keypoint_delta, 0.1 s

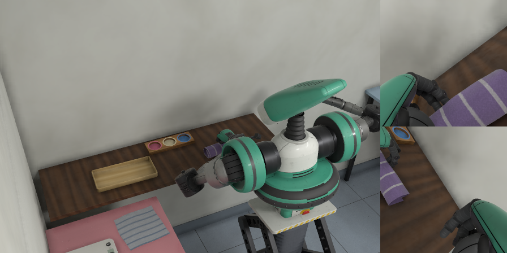R 410 1264 1720, 0 100 1, -81 -1 58, 18, tips 15 24 125, 15 70 126, 7 43 74, -10 40 66, -21 39 60. L 180 1369 1652, -15 93 34, 39 37 -85, 39, tips 15 -18 125, 24 -73 126, 6 -72 125, -10 -40 64, -21 -39 58. Base. Camera 1403, 0 61 80, 100 0 0

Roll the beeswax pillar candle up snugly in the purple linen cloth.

R500500500496500503503500498t500500499i500500500m500500500r500500500l501500499 L488492528516499459526530439t502471491i498516496m500514496r500500497l500500499 B500500500
